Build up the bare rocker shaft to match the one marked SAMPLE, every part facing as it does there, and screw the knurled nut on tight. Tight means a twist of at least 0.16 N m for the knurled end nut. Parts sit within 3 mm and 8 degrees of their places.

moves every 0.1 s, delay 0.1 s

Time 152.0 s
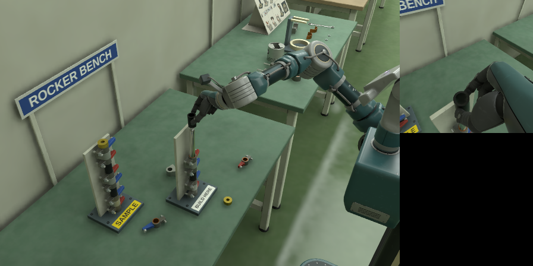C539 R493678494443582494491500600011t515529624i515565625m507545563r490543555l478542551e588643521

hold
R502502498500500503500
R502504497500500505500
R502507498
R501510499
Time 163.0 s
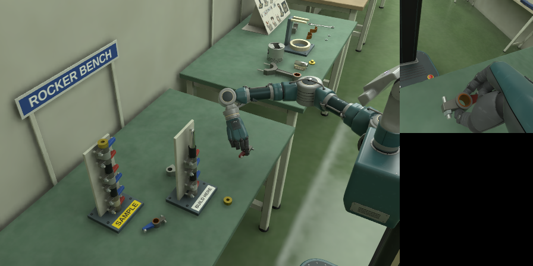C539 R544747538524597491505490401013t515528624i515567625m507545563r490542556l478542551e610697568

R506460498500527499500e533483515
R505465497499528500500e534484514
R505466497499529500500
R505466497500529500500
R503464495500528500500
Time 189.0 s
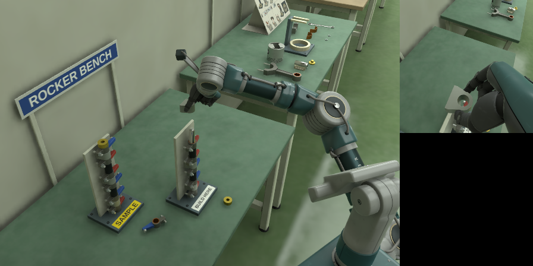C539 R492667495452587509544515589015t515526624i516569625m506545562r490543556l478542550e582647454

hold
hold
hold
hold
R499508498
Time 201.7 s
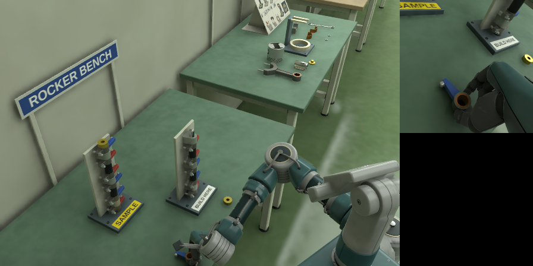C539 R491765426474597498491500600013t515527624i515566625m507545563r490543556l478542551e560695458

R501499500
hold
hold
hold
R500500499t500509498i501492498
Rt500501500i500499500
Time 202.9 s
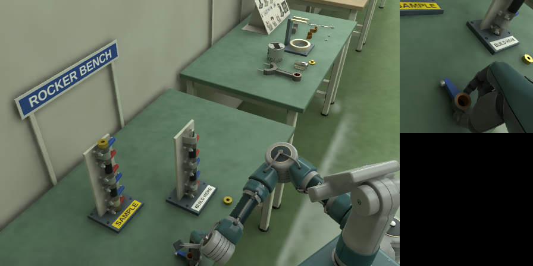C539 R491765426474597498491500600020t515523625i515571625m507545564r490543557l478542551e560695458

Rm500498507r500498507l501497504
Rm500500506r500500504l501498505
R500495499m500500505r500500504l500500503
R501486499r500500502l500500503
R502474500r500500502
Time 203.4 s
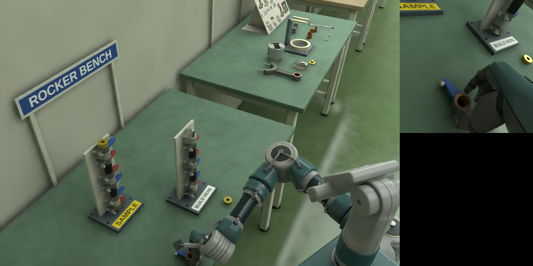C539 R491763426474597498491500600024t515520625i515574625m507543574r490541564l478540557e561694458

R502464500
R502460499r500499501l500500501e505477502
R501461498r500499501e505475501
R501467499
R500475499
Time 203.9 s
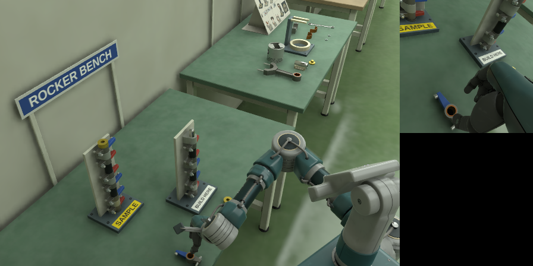C539 R492744426474597498491500600024t515520625i515574625m507543574r490540565l478539559e563683459

R500484499
R500493499
R500499499
hold
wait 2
B501501500
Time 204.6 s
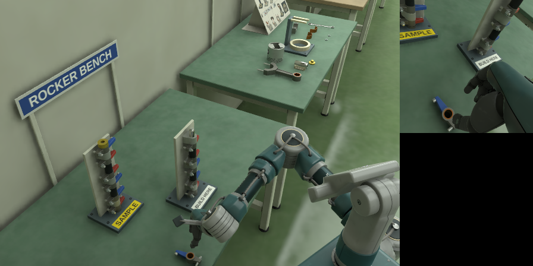C539 R492740426474597498491500600024t515520625i515574625m507543574r490540566l478539559e564681459

B503509500
B507524500
B510539500
B513547500
B513545499
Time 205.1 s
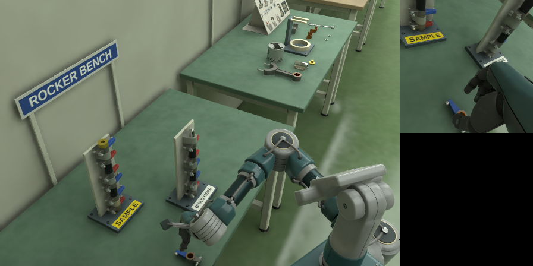C539 R478740421474597498491500600024t515520625i515574625m507543574r490540566l478539559e550681454

B510535499
B505518499
hold
hold
hold
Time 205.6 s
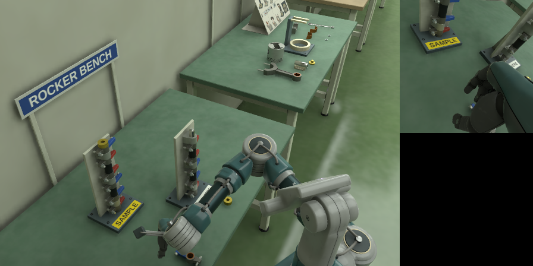C539 R470740418474597498491500600024t515520625i515574625m507543574r490540566l478539559e542681451

hold
hold
hold
hold
R506497502500492501500
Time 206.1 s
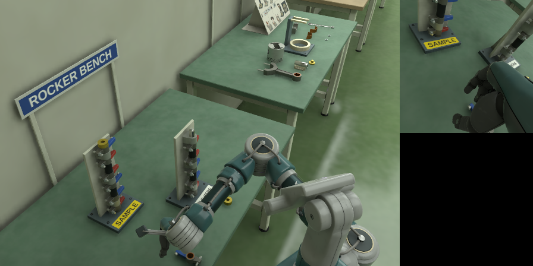C539 R470740419474597498491500600024t515520625i515574625m507543574r490540566l478539559e542681451

R511494505501484502500
R514493508501477503500
R512495508500473504500e546499521
R511497508500472504500e550500520
R510498507500472504500e551505518
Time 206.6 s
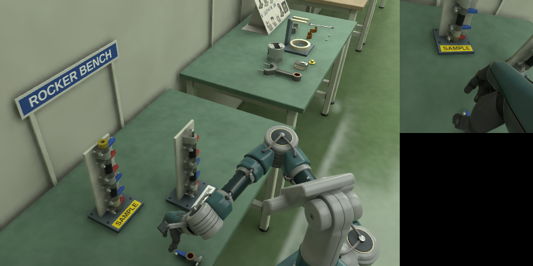C539 R475738422472595488453498588024t515520625i515574625m507543574r490540566l478539559e561680461

R510499507499471504500e551510514
R510500508498471504500e550509510
R510502508498472504500e547508507
R509503507498472504500e541506504
R508505506497471503500e532502501
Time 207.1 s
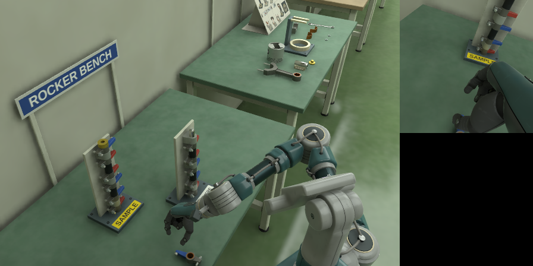C539 R481739426477593472415495553024t515520625i515574625m507543574r490540566l478539559e585684466

R507506507497471503500
R505506507497473503500
R504506506497475503500e508515501
R503507505497475503500e504533502
R504509505497473502500e500541502
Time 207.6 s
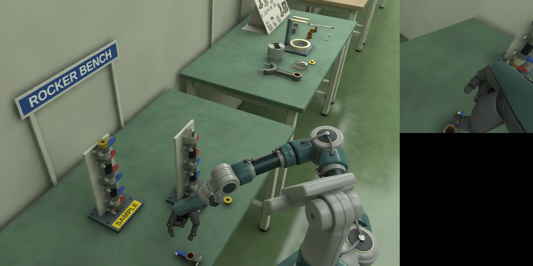C539 R485742429490591459401493508024t515520625i515574625m507543574r490540566l478539559e593690466

R505510504496471502500
R504509502496471502500
R505515501497474502500
R507519501498480501500
R507521499499488500500
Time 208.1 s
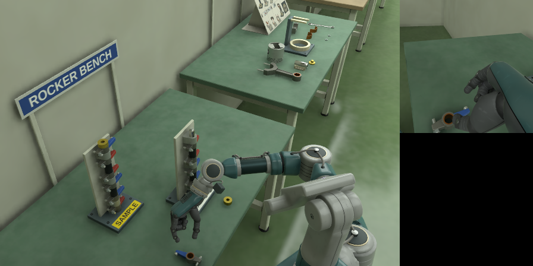C539 R489750431509588453408489463024t515520625i515574625m507543574r490540566l478539559e587706465

R505518497e498507499
R503512496e501504499
Re501503499
hold
hold
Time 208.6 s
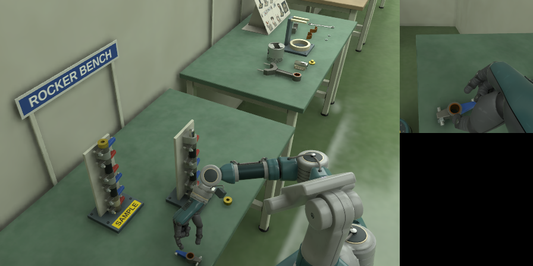C539 R490755430511588453409489459024t515520625i515574625m507543574r490540566l478539559e586709465

R499508496
R500516493
R500522492
R500522493500501500500e500507499
R500520495e500506499
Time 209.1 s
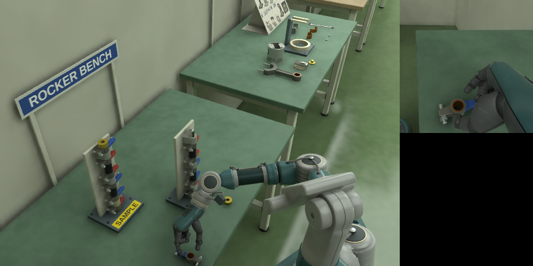C539 R490763428511588453409490460024t515520625i515574625m507543574r490540566l478539559e586712464

R500513497e500508498
R500507497e500504499
Re500501500
hold
R500500499t500504500i500498501
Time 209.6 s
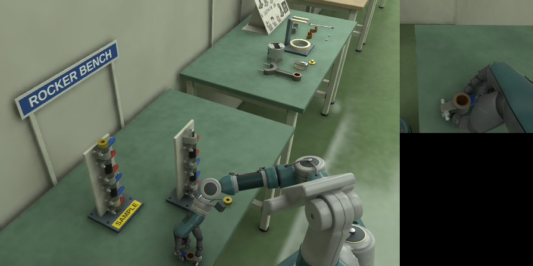C539 R490767427511588453409490460024t515520625i515574625m507543574r490540566l478539559e586714464

Rt500509500i500492501
Rt500512500i501488500
R500500499t500504499i501495499
Rt500507498i501493498m500500499r500500499l501500499
Rt501514496i502487496m500500497r500500497l501500497
Rt501517495i502484495
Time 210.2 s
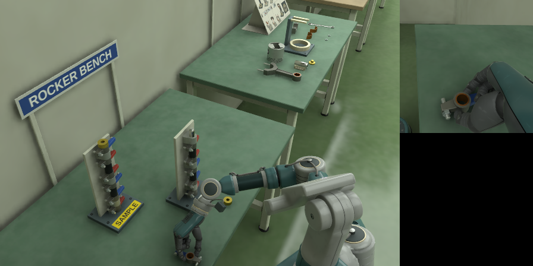C539 R490767427511588453409490460013t515527624i515567625m507543573r490540564l479539558e586714464

Rm500500497r500500497l501500497
Rt501517495i502483495m500500497r500500497l501501498
Rm500500497l501501498
Rm500500497r500500497l500500498
R500498499
R500490500m500500497r500501497l500500498
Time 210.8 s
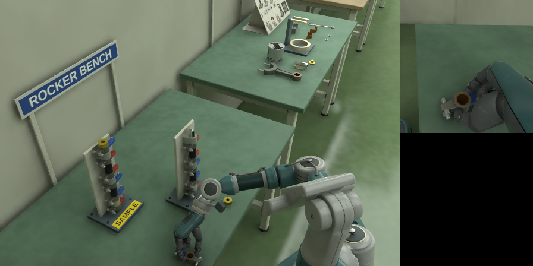C539 R490767427511588453409490460012t515528624i515567625m507543567r490540559l479540554e586714464

R500480502
R503470507m500500497
R508463513500501500500t502517495m500501498r499501499l500501499
R516456522500507500500e526477503
R522453528500514500500e539473501
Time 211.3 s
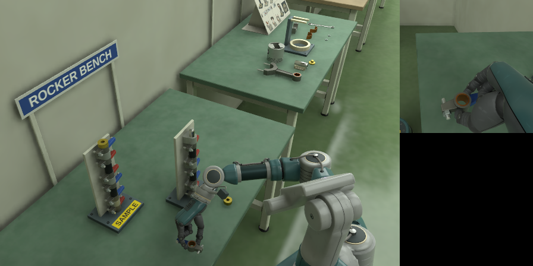C539 R494751433509588453407490464013t515528624i515567625m507544564r490542557l479541552e592707465

R526454532500522500500m500501499r500501499l500501499e549472497
R527457533500526500500
R528459534500528499500
R528459535500529499500
R527460535500529500500
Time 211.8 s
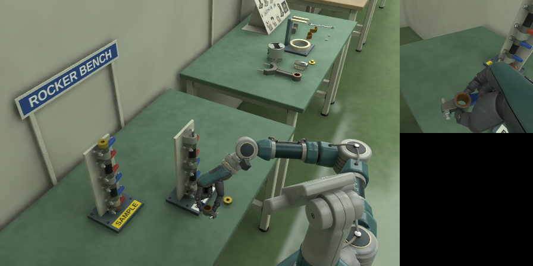C539 R507728451487588454401490509013t515528624i515567625m507545563r490542556l478542551e618694461

R526459535500529500500
R522458535500529499500
R517456535500529499500
R509455534500528499500
R501453533500528500500e497480499
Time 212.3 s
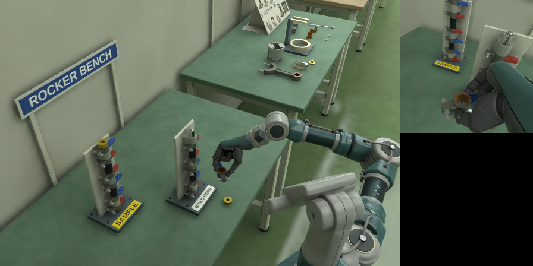C539 R517706471465588467419490558013t515528624i515567625m507545563r490542556l478542551e632686454

R490453531501529500500e486475504
R480455529501529499500
R470459525500528499500
R463463521500526500500
R462469517501519500500
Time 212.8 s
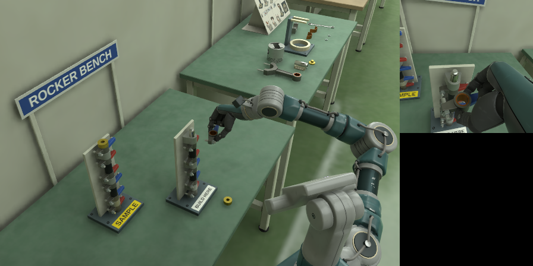C539 R506684487453588488458490590013t515528624i515567625m507545563r490542556l478542551e617672458

R465476515501511499500
R472487513500505499500e468486503
R479498510e479493502
R488507505
R494512501
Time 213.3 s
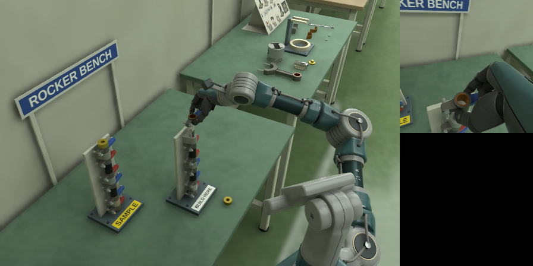C539 R493679494453588493467490594013t515528624i515567625m507545563r490542556l478542551e602666460

R498510499
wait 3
R500498498
hold
R500498497
R500498497
